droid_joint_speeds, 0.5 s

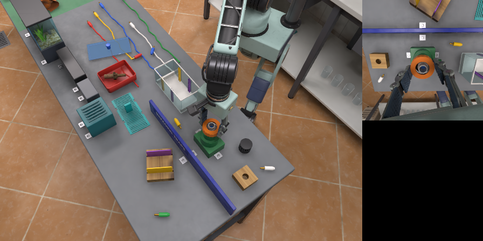R joints -1 36 21 71 -13 75 -152, 593 132 139, -1 0 -100, -12 -99 0, 57. Torso joints 293. Base. Camera 1028 313 963, -41 -29 -86, -56 83 -1

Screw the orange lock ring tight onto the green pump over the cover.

[0.01, 0.00, 0.00, 0.03, 0.00, -0.04, 0.00, 0.66, 0.000, 0.000, 0.000, 0.000]
